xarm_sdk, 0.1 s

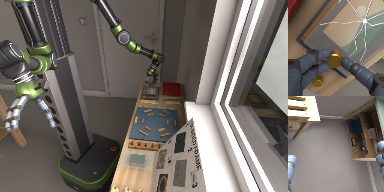R 347 -473 362, 53 -50 -68, 8 -77 63, 126, tips 0 -75 146, 12 74 147, -12 74 147. L 383 479 56, -1 1 -100, -58 -81 0, 14, tips 0 15 143, 12 -16 146, -12 -15 145. Base. Camera 835 -690 722, -34 77 -53, 91 41 0
right.set_servo_cartesian([347.1, -473.2, 361.9, 137.2, -21.7, 24.8])
right.set_gripper_position(850)
right.move_thumb(0.0, -74.9, 145.6)
right.move_index(11.5, 73.7, 146.7)
right.move_middle(-11.5, 73.7, 146.7)
left.set_servo_cartesian([383.2, 478.6, 56.0, -179.7, 1.0, -35.5])
left.set_gripper_position(94)
left.move_thumb(0.0, 15.5, 143.4)
left.move_index(11.5, -16.2, 145.8)
left.move_middle(-11.5, -15.1, 145.1)
base.move(0.0, 0.0, 0.0)

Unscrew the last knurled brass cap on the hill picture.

right.set_servo_cartesian([347.2, -473.2, 361.9, 137.1, -21.7, 24.9])
right.move_index(11.5, 73.6, 146.8)
right.move_middle(-11.5, 73.6, 146.8)
left.set_servo_cartesian([386.1, 479.4, 57.3, -180.0, 0.2, 2.0])
left.set_gripper_position(0)
left.move_thumb(0.0, -3.3, 134.8)
left.move_index(11.5, -0.3, 139.5)
left.move_middle(-11.5, -0.9, 139.2)
base.move(0.1, 0.1, 0.0)
